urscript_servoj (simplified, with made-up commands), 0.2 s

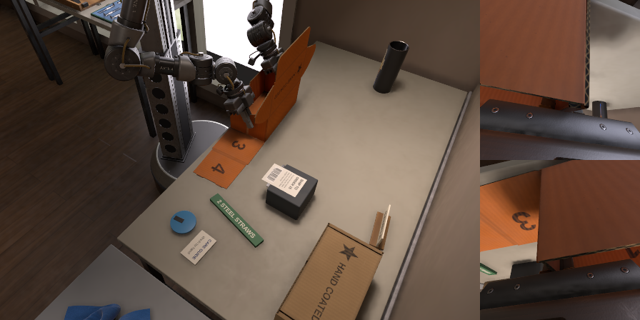R joints -24 28 -17 114 11 -62 40, 337 -352 63, 46 -16 -88, 33 94 0, 2. L joints 34 0 -96 80 7 -68 73, 432 -109 76, 58 -21 -79, 33 94 -1, 13. Torso joints 931. Base. Camera 463 -1210 884, -12 64 -76, 98 20 1
right: servoj([-0.4113, 0.4862, -0.3006, 1.9849, 0.1862, -1.0845, 0.6935])
right: rq_move(250)
left: servoj([0.6018, 0.0077, -1.6696, 1.4001, 0.1255, -1.1837, 1.2790])
left: rq_move(225)
set_torso([0.931])
set_base([0.000, 0.000, 0.0000])

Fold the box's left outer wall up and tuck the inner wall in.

right: servoj([-0.4116, 0.4878, -0.2955, 1.9862, 0.1721, -1.0831, 0.6992])
right: rq_move(255)
left: servoj([0.6041, 0.0013, -1.6963, 1.3663, 0.1456, -1.1621, 1.2866])
set_torso([0.930])
set_base([0.000, 0.000, 0.0001])
